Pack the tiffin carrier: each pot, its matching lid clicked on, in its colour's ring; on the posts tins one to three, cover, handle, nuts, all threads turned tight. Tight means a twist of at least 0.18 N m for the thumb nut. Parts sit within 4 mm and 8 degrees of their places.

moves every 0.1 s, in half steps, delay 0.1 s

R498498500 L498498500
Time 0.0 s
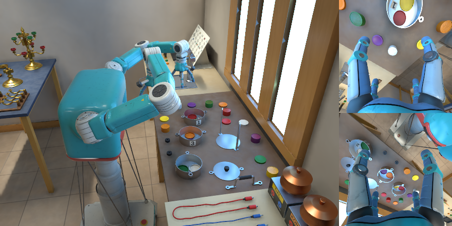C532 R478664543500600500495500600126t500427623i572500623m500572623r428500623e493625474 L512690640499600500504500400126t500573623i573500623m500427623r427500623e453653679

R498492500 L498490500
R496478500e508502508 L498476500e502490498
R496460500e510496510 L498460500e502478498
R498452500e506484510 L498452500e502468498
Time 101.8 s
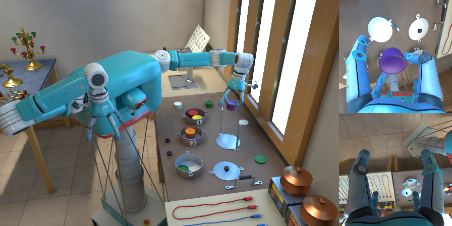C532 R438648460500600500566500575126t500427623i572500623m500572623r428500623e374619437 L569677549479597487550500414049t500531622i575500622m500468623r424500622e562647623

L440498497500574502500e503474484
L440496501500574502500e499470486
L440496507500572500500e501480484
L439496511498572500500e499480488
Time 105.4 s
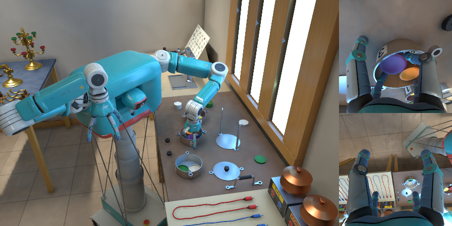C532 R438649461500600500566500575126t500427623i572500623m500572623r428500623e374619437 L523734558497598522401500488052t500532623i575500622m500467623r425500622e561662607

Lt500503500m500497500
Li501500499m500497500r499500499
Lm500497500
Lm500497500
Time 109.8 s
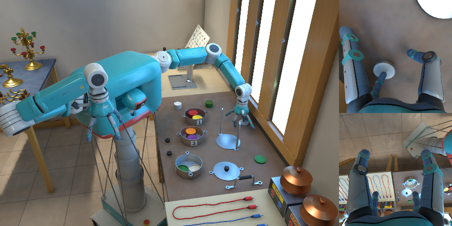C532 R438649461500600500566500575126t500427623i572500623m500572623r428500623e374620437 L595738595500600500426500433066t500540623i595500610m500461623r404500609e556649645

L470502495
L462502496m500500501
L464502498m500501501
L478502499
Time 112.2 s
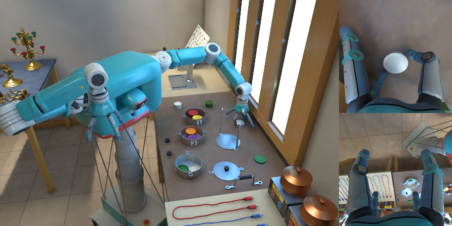C532 R438649461500600500566500575126t500427623i572500623m500572623r428500623e374620437 L597740601500600500426500433065t500539623i594500610m500461623r404500609e555649647

L498502500t500494500m500505500
Lt500495500m500506500
Lt500495500m500506500
Lt500497499m500505499
Lt500492497i501500499m500512496r502500502
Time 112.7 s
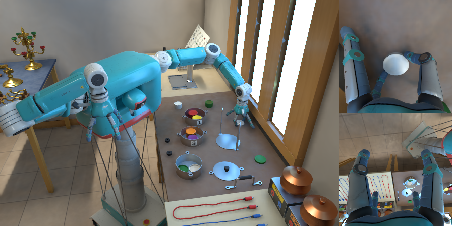C532 R438649461500600500566500575126t500427623i572500623m500572623r428500623e374620437 L597741601500600500426500433054t500533624i594500611m500466624r404500609e555650647

Lt500487495i498500502m500520493r504500504
Lt500485495i495500504m500521492r505500504
Li494500504r505500504
Li494500504m500521493r505500504
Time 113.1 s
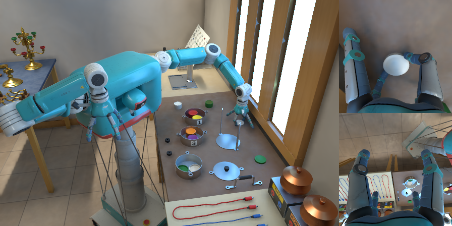C532 R438649461500600500566500575126t500427623i572500623m500572623r428500623e374620437 L597741601500600500426500433051t500532623i591500613m500468623r408500612e555650647

L498494500500498500500i494500504r505500504
L496478502500496500500i494500504r506500504
L490458502500490500500
L474452505500478500500i496500503r505500503
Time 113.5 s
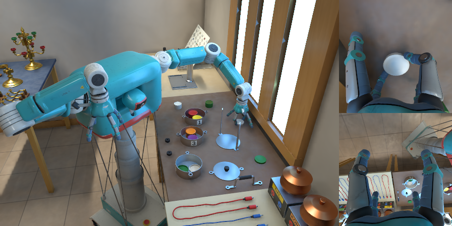C532 R438649461500600500566500575126t500427623i572500623m500572623r428500623e374620437 L597740601500600500427500432051t500532623i584500618m500468623r413500616e555649648

L456456506500470500500r506500503
L444460508500466500500i499500500
L438462507500462500500i503500498r505500502
L438464509500462500500r505500502
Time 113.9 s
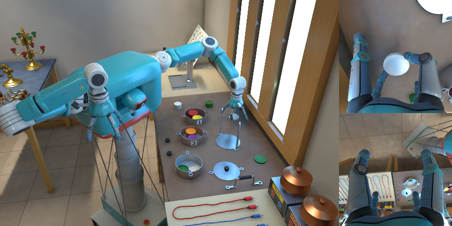C532 R438649461500600500566500575126t500427623i572500623m500572623r428500623e375620437 L586730602500600500445500417051t500532623i580500620m500468623r420500620e551641654

L438466509500464500500
L436466509500464502500
L438468509500464502500
L448474508500470500500
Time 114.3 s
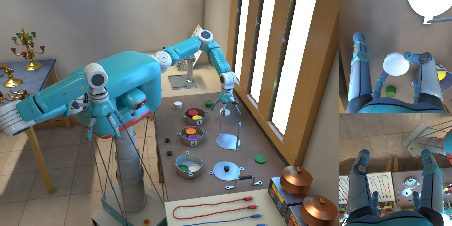C532 R438649461500600500566500575126t500427623i572500623m500572623r428500623e375620437 L574723604500600500467500406051t500532623i582500619m500468623r424500621e546634660

L462480506500480500500
L480488503500490500500
hold
hold
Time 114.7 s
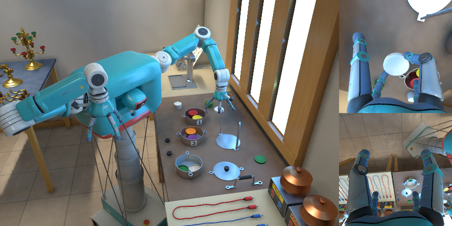C532 R438649461500600500566500575126t500427623i572500623m500572623r428500623e375620437 L566719605500600500482500402051t500532623i582500619m500468623r424500621e542630664

hold
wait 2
L500500500
hold
hold
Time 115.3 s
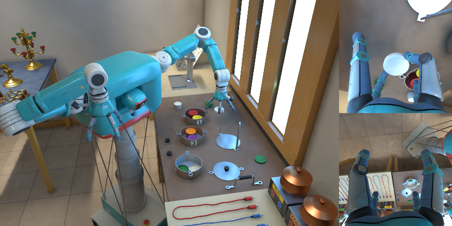C532 R438649461500600500566500575126t500427623i572500623m500572623r428500623e374620437 L566719605500600500482500402051t500532623i583500619m500468623r424500621e542630664

hold
B497500500
B488500500
L498496502 B477500499
B465500499
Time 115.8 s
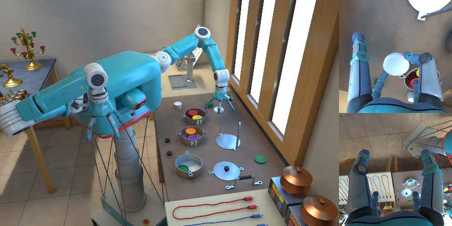C532 R438649461499600500566500575126t500427623i572500623m500572623r428500623e373620439 L566720605500600501482501402051t500532623i583500619m500468623r424500621e540630665

B455500499
B447500499
B441500498
B437500498
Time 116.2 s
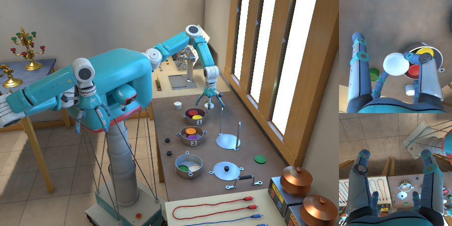C532 R424649472500600500566500575126t500427623i572500623m500572623r428500623e359620451 L553719616500600500482500402051t500532623i583500619m500468623r424500621e526630677

B436500498
B438500498
B443500498
B450500498
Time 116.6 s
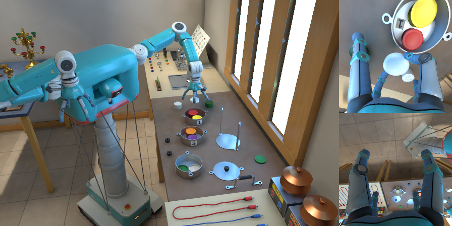C532 R401648493500600500566500575126t500427623i572500623m500572623r428500623e338620469 L530719637500600500482500402051t500532623i583500619m500468623r424500621e506630695

B459500498
B470500498
B482500498
hold
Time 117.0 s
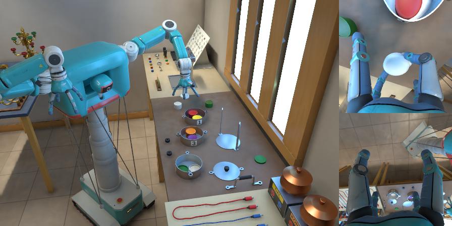C532 R387648505500600500566500575126t500427623i572500623m500572623r428500623e324620482 L516719648501600500482500402051t500532623i583500619m500468623r424500621e493630707

hold
hold
hold
hold
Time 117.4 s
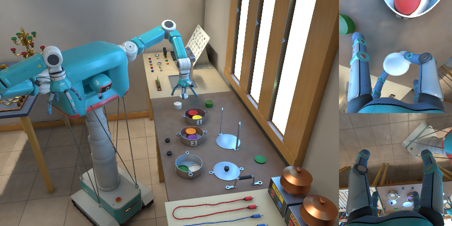C532 R386649506500600500567500575126t500427623i572500623m500572623r428500623e322620483 L516720649500600500482500402051t500532623i583500619m500468623r424500621e492630708

hold
hold
L488508501500492500500
L476518505500484500500
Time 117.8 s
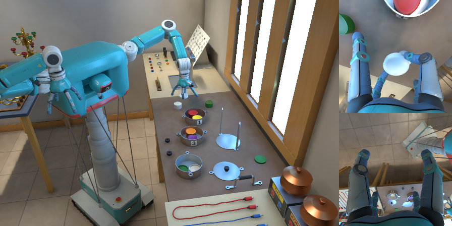C532 R386649506500600500567500575126t500427623i572500623m500572623r428500623e322620483 L515720649500600500482500402051t500532623i583500619m500468623r424500621e492630708

L468528507500480500500
L464532506500476500500
L468528507500478500500
L476518505498484500500
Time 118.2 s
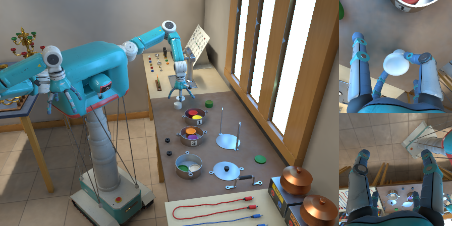C532 R386649506500600500567500575126t500427623i572500623m500572623r428500623e322620483 L509725650500600501496501400051t500532623i583500619m500468623r424500621e492632708

L486510503
hold
hold
hold
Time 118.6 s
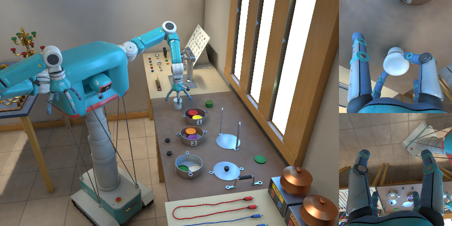C532 R386649506500600500567500575126t500427623i572500623m500572623r428500623e322620483 L506728650500600500503500400051t500532623i583500619m500468623r424500621e492633708

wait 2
L498496502
hold
L500498502
hold
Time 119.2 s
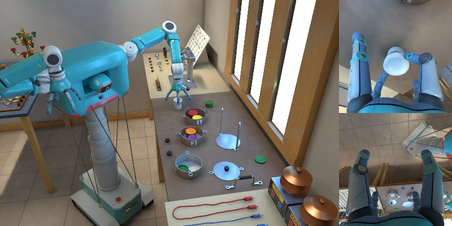C532 R386649506500600500567500575126t500427623i572500623m500572623r428500623e322620483 L506728650500600500503500400051t500532623i583500619m500468623r424500621e492633708

hold
L498512500
L498524500
L498522502
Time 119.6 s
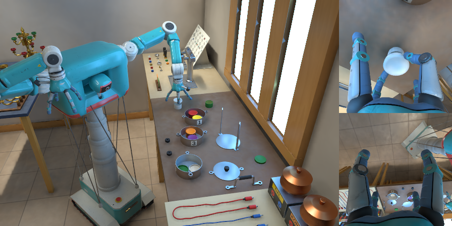C532 R386649506500600500567500575126t500427623i572500623m500572623r428500623e322620483 L506729650500600500503500400051t500532623i583500619m500468623r424500621e493633708

L500514500
L500510500
L500510500t500489497i501500499m500515496
Lt500496499m500505499
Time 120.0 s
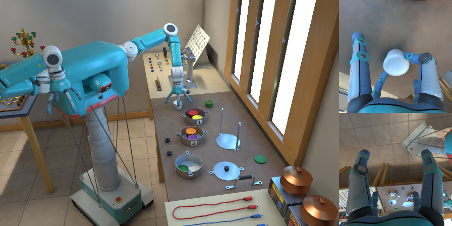C532 R386649506500600500567500575126t500427623i572500623m500572623r428500623e322620483 L506734650500600500503500400050t500532623i583500619m500468623r424500621e494636707

Lt500501500i501500500m500499500
Lt500502500m500498500
Lt500503500m500497500
Lt500504500m500496500
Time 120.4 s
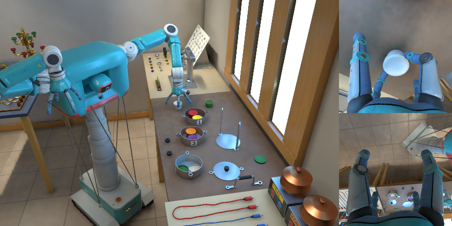C532 R386649506500600500567500575126t500427623i572500623m500572623r428500623e322620483 L506735650500600500503500400054t500534623i582500620m500466623r424500621e494637707

Lt500506500i507500495m500495500r491500495
Li509500494r486500492
Li508500494m500497500
Li508500494r488500492
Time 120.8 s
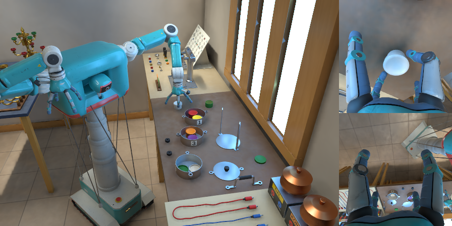C532 R386649506500600500567500575126t500427623i572500623m500572623r428500623e322620483 L506735650500600500503500400064t500539623i587500616m500462623r418500618e494637707

Li506500495r491500494
hold
Lr497500497
Li501500499r499500499
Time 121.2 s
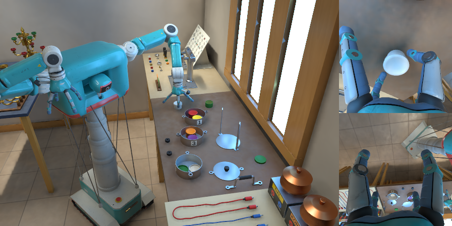C532 R386649506500600500567500575126t500427623i572500623m500572623r428500623e322620483 L506735650500600500503500400067t500540623i595500610m500460623r406500610e494636707

hold
hold
L498478494
L499464482
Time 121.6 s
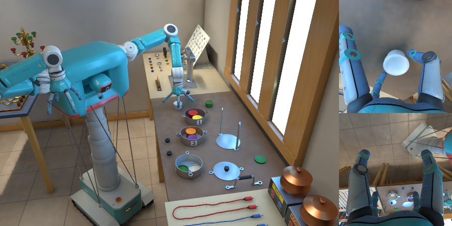C532 R386649506500600500567500575126t500427623i572500623m500572623r428500623e322620483 L506735650500600500503500400067t500540623i596500609m500460623r404500609e494636707

L502474462
L500494448
L502514460
L501524480
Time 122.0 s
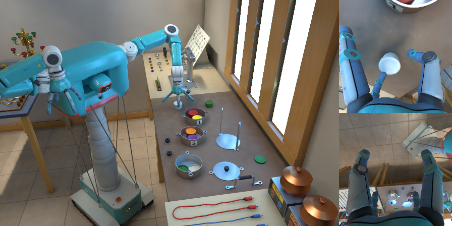C532 R386648506500600500567500575126t500427623i572500623m500572623r428500623e322620483 L506730645500600500503500400067t500540623i596500609m500460623r404500609e497638704

L498526494
L498530500
L498528500
L498520500t500501500m500501504
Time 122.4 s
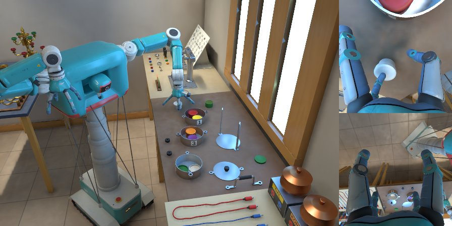C532 R385648506500600500567500575126t500427623i572500623m500572623r428500623e322620483 L506733640501600502503502400069t500540623i596500609m500458620r404500609e499642701

L498498502494500504500
L498478506494500506500m500501505
L497476518493500512500
L495480528495500518500m500501500
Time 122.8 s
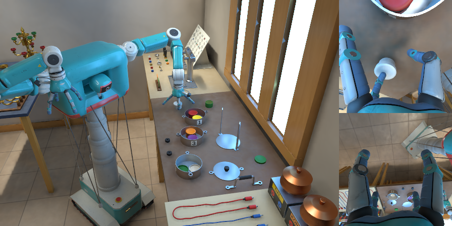C532 R386649506500600500567500575126t500427623i572500623m500572623r428500623e322620483 L506732641498600502504502400069t500541623i596500609m500458624r404500609e499641702

L497490532497500522500
L499498532499500522500m500500499
L497500530499500520500
L495498524499500518500
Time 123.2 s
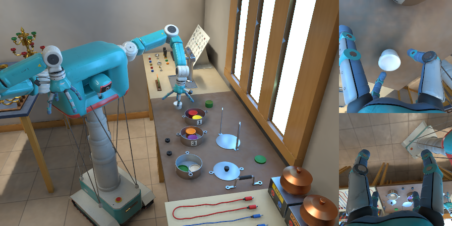C532 R386648506500600500567500575126t500427623i572500623m500572623r428500623e322620483 L505730647483599500503501400068t500541623i596500609m500459624r404500609e496637705

L497498514
L500498506500500504500
R498498500
hold
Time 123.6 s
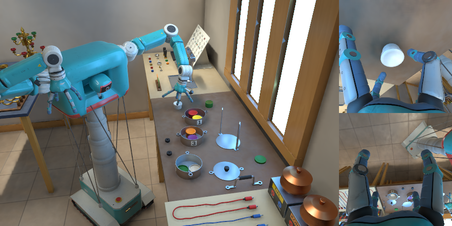C532 R386648506500600500567500575126t500427623i572500623m500572623r428500623e322620483 L504730650475597499503500400069t500541623i596500609m500459623r404500609e495637706

L498500500
L498510498
L498520498t500496500m500504500
L498522500t500495500m500505500
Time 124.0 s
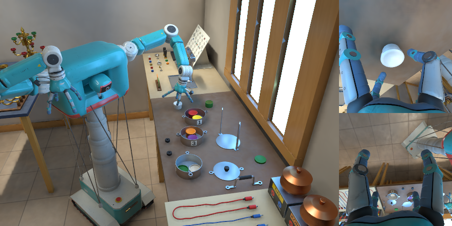C532 R386648506500600500567500575126t500427623i572500623m500572623r428500623e322620483 L504730650475597499503500400069t500541623i596500609m500459623r404500609e495637706

L500518502m500505500
L500510502t500495500m500506500
Lt500495500m500506499
Lt500495500m500506499
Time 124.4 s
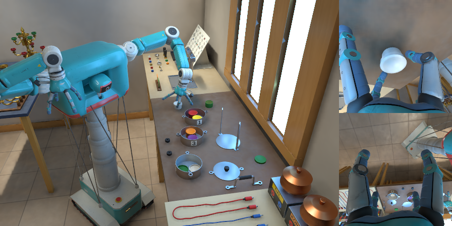C532 R386648506500600500567500575126t500427623i572500623m500572623r428500623e322620483 L504735650475597500503500400059t500536623i596500609m500464624r404500609e496640705

Lt500495500m500506500
Lt500497499m500505499
Lt500492497i497500503m500513496r504500503
Lt500487495i495500504m500520492r505500504
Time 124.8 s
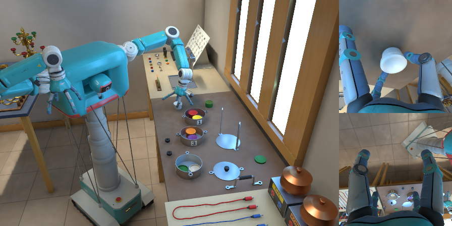C532 R386648506500600500567500575126t500427623i572500623m500572623r428500623e322620483 L504735650475597500503500400053t500532623i596500609m500467624r404500609e496640705

Lt500486495i495500504m500521492r505500504
Lt500486496i495500504r505500504
Li495500504r505500504
L498494500i495500504r506500504
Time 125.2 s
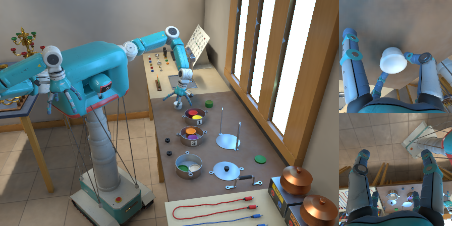C532 R386649506500600500567500575126t500427623i572500623m500572623r428500623e322620483 L504735650475597500503500400050t500532623i591500613m500469622r409500613e496640705

L496474496500494500500t500486495i494500504r506500504
L492452490500484500500i496500503r506500504
L479442469500466500500r506500503
L466438448500448500500i498500501r506500503
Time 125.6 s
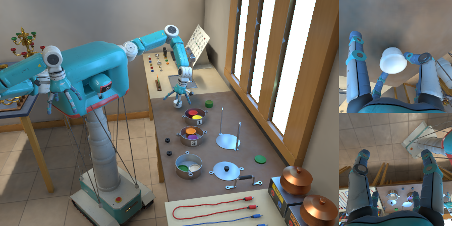C532 R386649506500600500567500575126t500427623i572500623m500572623r428500623e322620483 L504730649475597498509500400050t500531623i585500617m500469622r416500617e495637706

L459440436498440500500i499500500r505500503
L459446436498442500500r505500502
L466458448500454500500i498500501r504500502
L476470461500466500500i495500502
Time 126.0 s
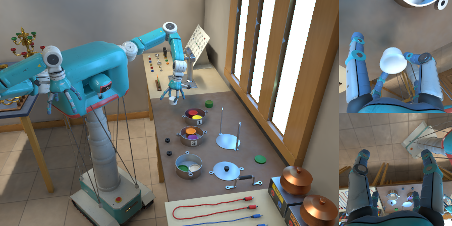C532 R386649506500600500567500575126t500427623i572500623m500572623r428500623e322620483 L497719638478597489543500410049t500531623i583500619m500469622r421500620e494633706

L487484479500482500500
hold
Li496500502
hold
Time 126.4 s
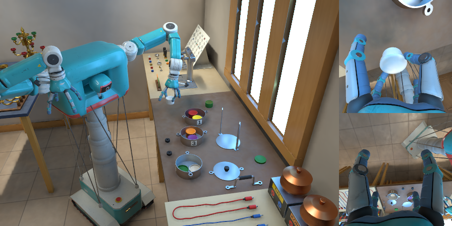C532 R386649506500600500567500575126t500427623i572500623m500572623r428500623e322620483 L493714630481597485561500421049t500531623i578500620m500469622r425500622e495633705

L498498502
R500498502 B500500498
B502500497
B504500494
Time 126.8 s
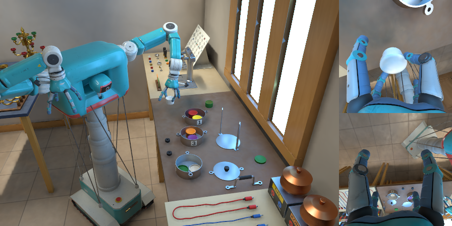C532 R386649506500600500567500575126t500427623i572500623m500572623r428500623e322620483 L493714630480597485561500421049t500531623i575500622m500469622r425500622e495633705

B505500491
B506500489
B508499489
B509499488
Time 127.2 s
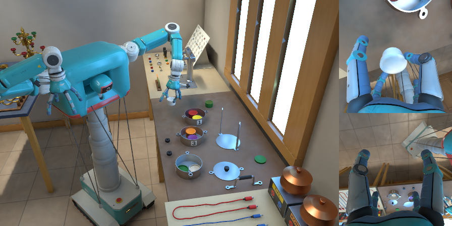C532 R386649504499600500568500574126t500427623i572500623m500572623r428500623e322620483 L494715628480597485560500420049t500531623i575500622m500469622r425500622e499633701

B510498488
B510498489
B510497490
B510497490
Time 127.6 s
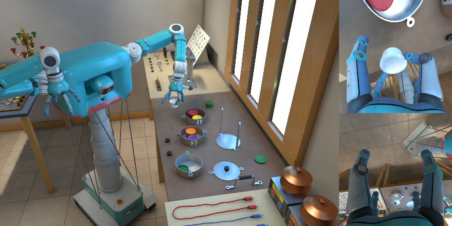C532 R385649502500600500570500571126t500427623i572500623m500572623r428500623e320620483 L498715621480597486557500418049t500531623i575500622m500469622r425500622e505633694

B509496492
B509496493
B508495494
B507495495
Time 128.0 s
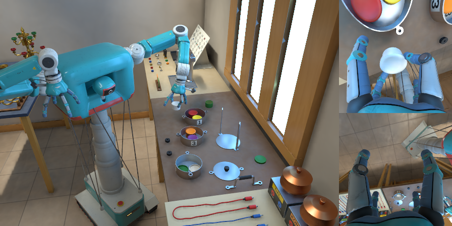C532 R385649499500600500573500568126t500427623i572500623m500572623r428500623e319620482 L502715613479597487553500415049t500531623i575500622m500469622r425500622e511633687

B506494496
B504494498
B501494499
hold
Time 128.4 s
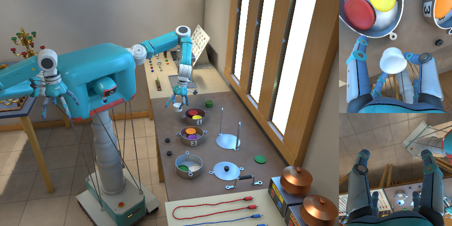C532 R385649497500600500574500567126t500427623i572500623m500572623r428500623e319620481 L504715609479597487552500414049t500531623i575500622m500469622r425500622e515633683

B500494499
B501494497
B502494494
B504494491
